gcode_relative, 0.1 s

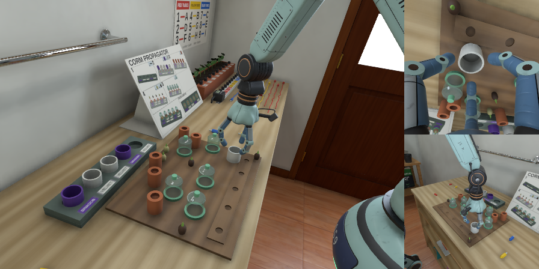R 376 -236 70, 2 0 -100, 27 96 1, 57, tips 0 -37 146, 32 18 146, -32 18 146. Base. Camera 279 454 481, 26 -83 -49, -93 -35 11

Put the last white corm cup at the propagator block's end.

G91 G1 X0.0 Y0.0 Z-6.8 A0.0 B0.0 C0.0 S57.4
